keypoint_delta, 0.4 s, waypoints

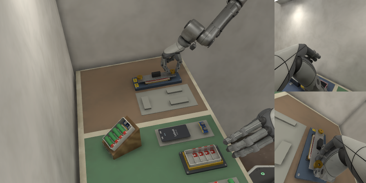R 80 895 1405, 1 100 -1, -99 1 11, 19, tips 15 29 134, 26 63 135, 7 66 136, -11 47 60. L 186 604 619, -80 59 13, 43 40 81, 104, tips 9 10 133, 25 -112 135, 7 -113 135, -11 -113 131. Base. Camera 944, -6 58 81, 99 10 0

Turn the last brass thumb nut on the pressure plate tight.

R502500500491500473508499528t500499500i500501500m500499500r500500500 L499500500500501499500501500 B500500500
